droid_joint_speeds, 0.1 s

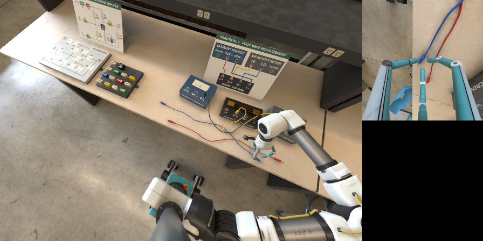R joints 131 52 -120 108 -80 102 -113, 454 -304 38, -15 -34 -93, 95 -31 -4, 28, tips 0 -20 199, 18 10 199, -18 11 199. Torso joints 233. Base. Camera 159 19 850, 31 18 -93, 48 -88 -1

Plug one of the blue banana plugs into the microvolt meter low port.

[-0.10, 0.02, -0.02, 0.03, -0.08, -0.08, 0.04, 0.84, 0.000, 0.000, 0.000, 0.000, 0.000, 0.000, 0.000, 0.000, 0.000, 0.000, 0.000, 0.000, 0.00]
